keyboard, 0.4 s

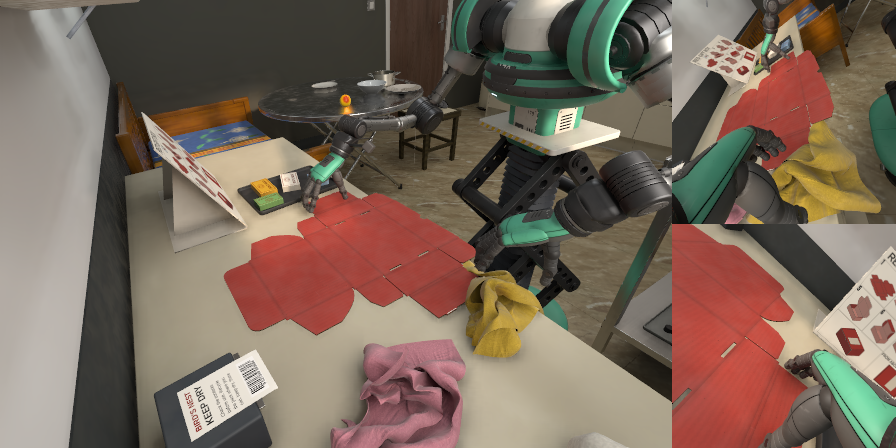R -64 483 875, -2 100 -1, -85 -3 -53, 96, tips 15 -13 123, 21 106 124, 4 107 125, -13 107 122, -28 104 102. L 276 410 459, 0 100 0, 77 1 -64, 78, tips 15 0 125, 21 -93 126, 4 -93 125, -12 -94 122, -28 -95 107. Base. Camera 1298, -4 54 84, 100 8 0

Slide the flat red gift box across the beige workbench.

L> a7 f52 w3 x6 thumb 0 -1 0 index 0 1 0 middle 0 4 0 ring 0 4 0 little 1 3 1
